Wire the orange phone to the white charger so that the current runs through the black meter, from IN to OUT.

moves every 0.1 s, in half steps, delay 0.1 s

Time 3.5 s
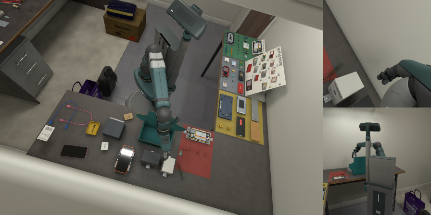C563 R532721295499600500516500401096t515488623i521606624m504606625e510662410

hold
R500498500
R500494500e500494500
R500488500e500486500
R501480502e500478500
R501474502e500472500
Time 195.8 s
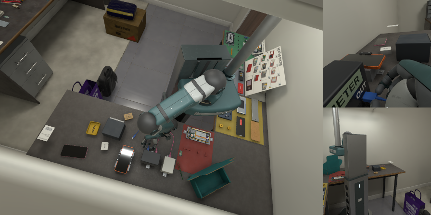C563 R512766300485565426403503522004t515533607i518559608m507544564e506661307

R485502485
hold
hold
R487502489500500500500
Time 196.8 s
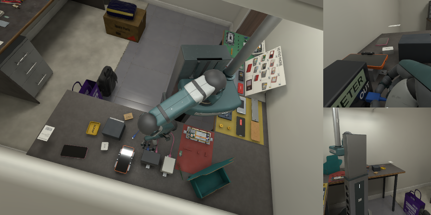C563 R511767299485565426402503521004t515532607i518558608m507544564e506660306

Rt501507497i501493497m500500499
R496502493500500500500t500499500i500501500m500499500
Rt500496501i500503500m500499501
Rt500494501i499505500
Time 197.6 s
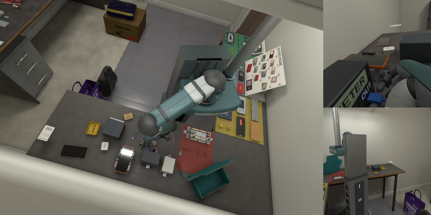C563 R511767298486565425402502521015t515525607i517567608m507544567e507660306

R501494502m499500508
R500488506m499501507
R501476512500502500500t500501500i500499500m500501504
R500464521504504501500t500499500i500501500m500501499
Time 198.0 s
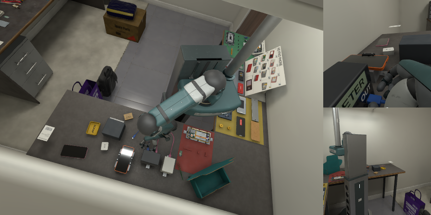C563 R511765299485565426402502522013t517527606i517567608m506543576e506658307

R488460532513504501500m500500498
R477462544523504502500m500500498
R463472552537500500500
R450486560547494497500
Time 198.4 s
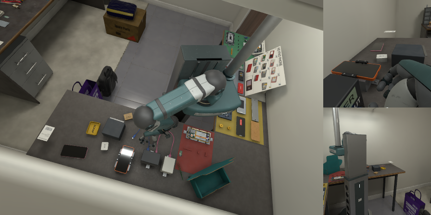C563 R509758306482572433403499525015t517526606i517568608m506544575e501650312

R439500565555488495500
R436506566556482491500
R442508560549480488500
R452506551538482489500
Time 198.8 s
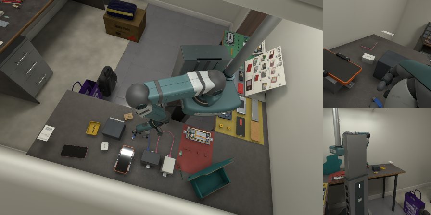C563 R497758320490592463401495515015t517526606i517568608m506544574e494632327

R465504537527486492500
R478502525517490493500
R489502513
R495500505502498499500
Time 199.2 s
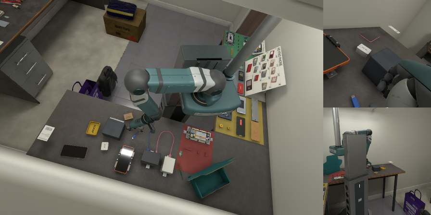C563 R489759329500599483400500503015t517526606i517568608m506544574e493623336

hold
R500500500
R500502500t500499500
R499508498496504501500
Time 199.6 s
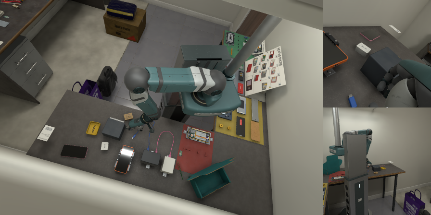C563 R489759329500599484400500502015t517526606i517568608m506544574e493623336

R500514494490510503500
R501524489483518505500
R501532489478522504500
R501536487476524505500
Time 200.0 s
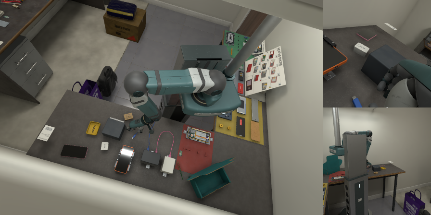C563 R488764327495596473401498514016t517525606i517568608m506544574e492631335

R501536487474524505500
R501536487474522505500
R501536489476520505500
R502536491480516504500
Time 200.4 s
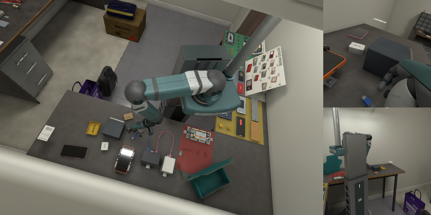C563 R488771324487590459404499529016t517525606i517568608m506544574e492641333

R500534494487510504500
R499526498494504502500
R500518500t500505500i500495500
hold
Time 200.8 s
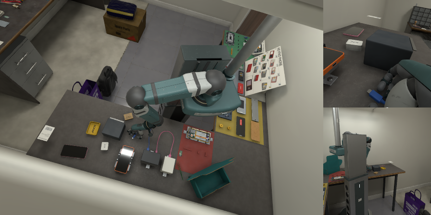C563 R488777323482586453406500535016t517525606i517568608m506544574e493651333

R502506501500500500500
Ri501496500
R502506499
Rt499502500i500497500
